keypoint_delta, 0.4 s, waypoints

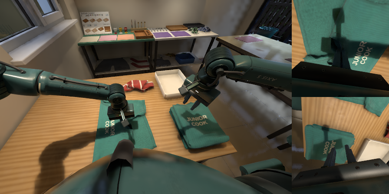R 186 342 287, -3 99 14, -63 -12 76, 30. L -109 479 277, 0 100 0, -99 0 -17, 3. Base. Head -10 46. Camera 1312, 0 72 69, 100 0 0

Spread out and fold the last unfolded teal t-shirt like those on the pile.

R499499500502501500501501500 L485462498506501500497501499 B500500500
